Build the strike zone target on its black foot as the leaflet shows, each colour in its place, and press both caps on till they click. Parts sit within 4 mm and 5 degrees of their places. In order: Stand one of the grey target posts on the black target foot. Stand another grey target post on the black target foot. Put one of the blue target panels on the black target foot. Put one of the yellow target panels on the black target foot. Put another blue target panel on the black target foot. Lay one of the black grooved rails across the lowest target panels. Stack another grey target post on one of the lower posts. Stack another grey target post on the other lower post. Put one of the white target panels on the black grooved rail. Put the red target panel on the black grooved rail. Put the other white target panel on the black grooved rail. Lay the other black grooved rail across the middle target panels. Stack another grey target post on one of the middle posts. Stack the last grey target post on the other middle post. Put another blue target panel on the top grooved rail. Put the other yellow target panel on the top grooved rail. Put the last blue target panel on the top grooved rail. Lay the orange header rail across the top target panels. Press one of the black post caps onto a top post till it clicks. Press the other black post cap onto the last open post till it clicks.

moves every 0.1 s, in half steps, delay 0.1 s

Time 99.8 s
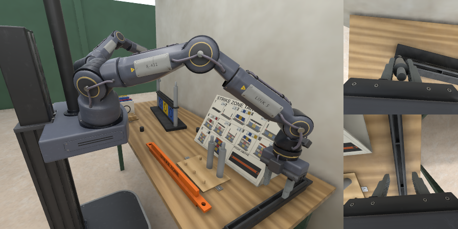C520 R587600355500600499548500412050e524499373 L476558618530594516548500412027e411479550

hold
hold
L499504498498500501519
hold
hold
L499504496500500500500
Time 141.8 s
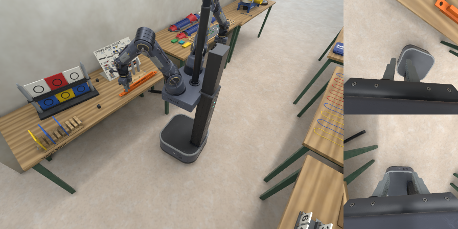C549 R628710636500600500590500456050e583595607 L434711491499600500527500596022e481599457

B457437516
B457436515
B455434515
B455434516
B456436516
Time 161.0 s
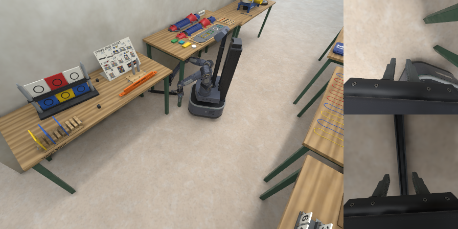C549 R493928742471596505515500599050e560819769 L533850601499600500491500600022e590738587

R496544504
R494564506
R494570508500502500500
R496564506
R498552502
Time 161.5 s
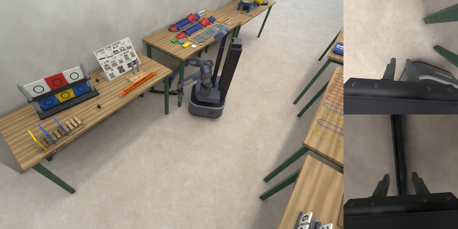C549 R492942743471596505516500599050e559829765 L533850601499600500491500600022e590738587

R498544500500500502500
R500538500500500502472
R500524500
R500510500
hold
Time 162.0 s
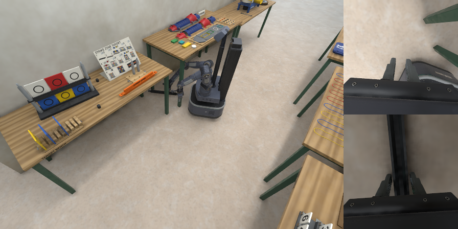C549 R492952743471595505516500599032e560840760 L533850601499600500491500600022e590738587

hold
hold
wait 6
R500476500e501486514
R500456498
R506440498
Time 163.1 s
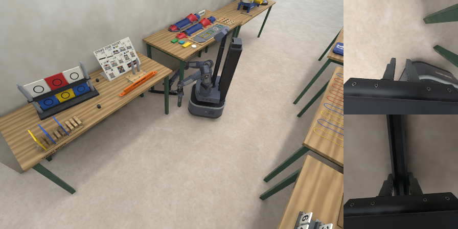C549 R492949743471596505516500599032e560836762 L533850601500600500491500600022e590738587

R516436497
R522440497
R522454495
R516474497
hold
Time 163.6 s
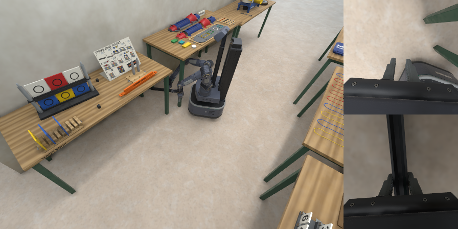C549 R496937742471595505516500599032e560824768 L533850601500600500491500600022e590738587

hold
hold
hold
B496500500
B488500500
B478500500
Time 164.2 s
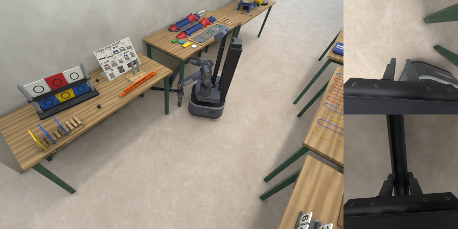C549 R498936742471596504516500599032e560823768 L534850601500600500491500600022e590738587

R500494500 B470500500
B462500500
B455500500
B449500500
B443500500
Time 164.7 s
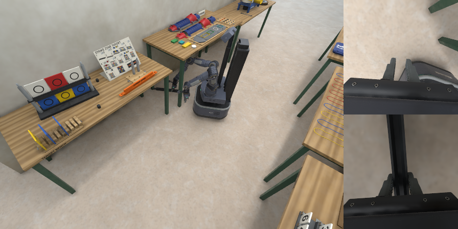C549 R519935737471596505516500599032e582823763 L556850596500600500491500600022e612738582

B437500499
B432500499
B430500500
B428500500
B426500500
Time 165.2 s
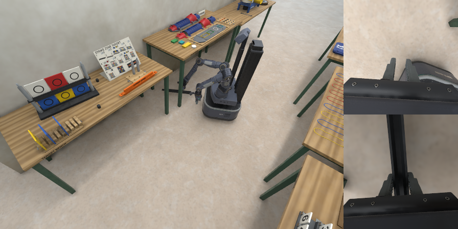C549 R554936730471596505516500599032e617823756 L590850589500600500491500600022e647738575

B428500500
B429500500
B433500500
B436500500
B440500500
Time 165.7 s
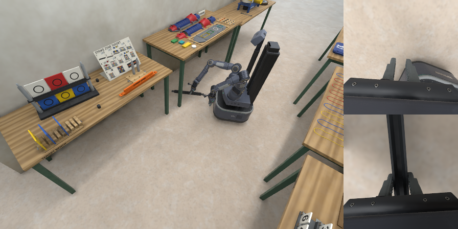C549 R590935723471596505516500599032e653823749 L626850582499600500491500600022e683738567

B445500499
B452500499
B459500500
B466500500
B474500500
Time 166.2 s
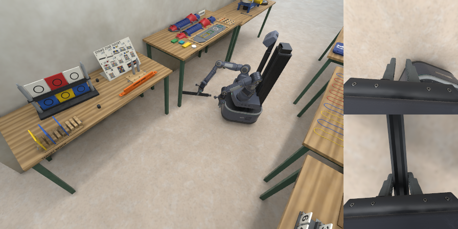C549 R614935718471596505516500599032e677823744 L650850577499600500491500600022e706738562

B483500500
hold
hold
hold
hold
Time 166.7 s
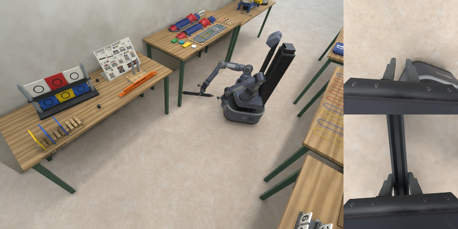C549 R618936717471596505516500599032e681823743 L654850576500600500491500600022e710738561

hold
hold
R504470494494500502500 L497490522512500500530
R509440486488500504500 L492482544524502501500
R511410478482500503500 L487474564534504501500
R515396473478498503500e532436551 L487472574540504500500
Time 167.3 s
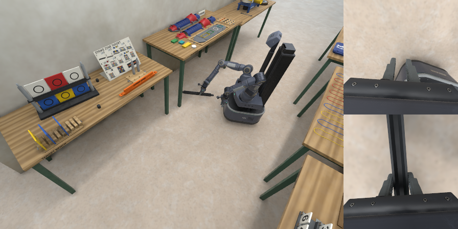C549 R619928715470595499516506599032e683814748 L653848582499599511492489599023e711738561

R515388471474498503500 L487470576542502500500
R517382469472498505500 L487468578542502500500
R519382465470498505500 L487466580542504500500
R519386465468498505500e558466550 L485466577542504502500
R522384461466498505500e562480551 L487466578544504502500
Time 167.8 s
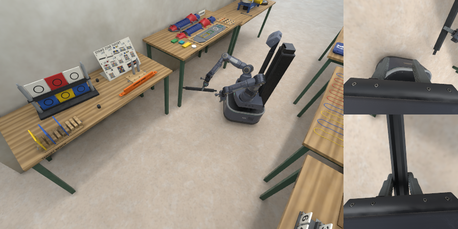C549 R624899707468592476514529595032e695800761 L649840602500589546495454589052e709741557

R524384459464498507500e564490549 L487464576544502500500
R524386457462498506500 L487464576544502500500
R524390457460498506500 L487464574542504502500
R526384453458498506500 L487462576542504502500e466550459
R528386451456498506500e553534532 L487462572542502500500
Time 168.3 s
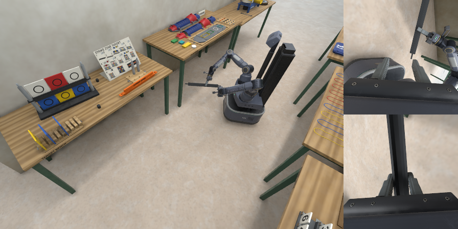C549 R630870696465577447510560580032e711799772 L645831622501564577498424564052e702751548

R530388449454498506500e551546530 L487464572542502500500
R530390449452498506500e543556524 L487462572542504500500
R530392451452498506500 L487460572544504502500
R532396451452498508500 L485462571544502502500
R532400451452498508500 L487462570542502500500
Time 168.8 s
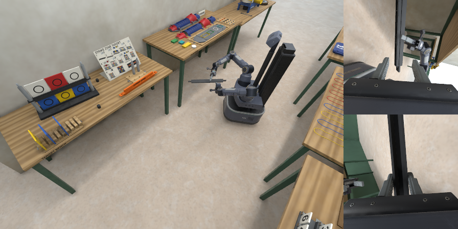C549 R638842684464548420506587549032e722811778 L641821641504531595500405531052e690769539

R532404453452496506500 L487460568540502500500
R532406453452496506500 L490466556536502499500
R532410455454498506500e502580488 L492474542528502501500
R525428465462498506500 L497486522516500501500
R519446477472498505500 L500494508
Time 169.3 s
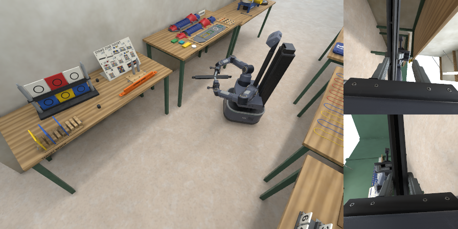C549 R645820672464513408502599513032e724825778 L638813655506502600500400502052e680786538

R511468486 L502498500500500500500
R504488494496500502500
R502498500498500502500
hold
hold
